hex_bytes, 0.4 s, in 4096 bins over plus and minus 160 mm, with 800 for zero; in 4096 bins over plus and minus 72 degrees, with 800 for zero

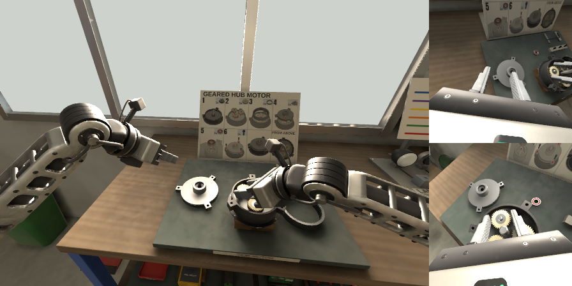R 84 340 333, -49 67 56, 75 0 66, 44. L -132 266 381, 39 70 59, 84 0 -55, 44. Base. Camera 441, 0 51 86, 100 0 0

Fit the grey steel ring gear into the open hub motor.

9368316AC7DF80081D98B8008008008008008009A2800800800
